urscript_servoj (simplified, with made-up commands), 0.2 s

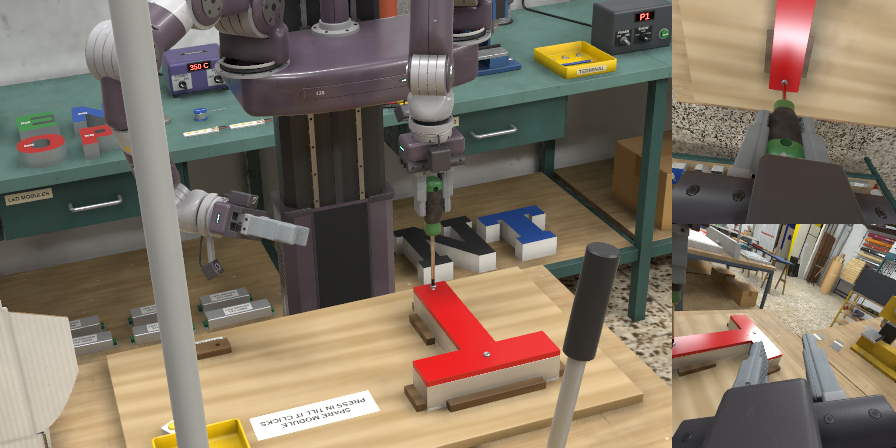R joints 48 71 22 105 -95 -84 -48, 381 -218 1109, 67 74 -7, 66 -55 50, 38. L joints -30 23 42 100 0 16 28, 341 26 1094, -1 1 -100, -5 -100 -1, 31. Torso joints 962. Base. Camera 1752 -547 1854, -85 25 -46, 30 95 -5
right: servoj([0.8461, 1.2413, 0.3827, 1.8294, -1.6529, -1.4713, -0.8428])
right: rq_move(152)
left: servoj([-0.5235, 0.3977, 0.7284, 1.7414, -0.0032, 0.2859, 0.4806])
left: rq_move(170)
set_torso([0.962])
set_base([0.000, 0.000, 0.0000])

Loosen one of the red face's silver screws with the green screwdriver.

right: servoj([0.8446, 1.2405, 0.3826, 1.8301, -1.6514, -1.4714, -0.8425])
left: servoj([-0.5191, 0.3950, 0.7404, 1.7424, -0.0087, 0.2696, 0.9606])
left: rq_move(195)
